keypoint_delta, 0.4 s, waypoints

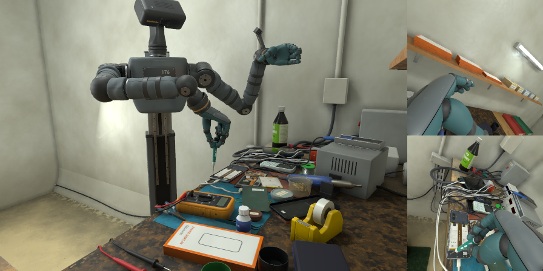R 36 215 843, 1 100 7, 87 -4 49, 2, tips 14 37 124, 24 56 126, 6 53 125, -10 42 60, -21 40 55. L 250 -69 923, -39 24 -89, -87 23 44, 96, tips 15 12 123, 21 -106 124, 4 -106 125, -13 -107 122, -28 -104 102. Camera 342, 0 22 98, 100 1 0

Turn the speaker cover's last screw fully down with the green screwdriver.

R500508500504499502497500498t499505498i499496499m500499500r500500500l500500499 L500500500500500500500500500
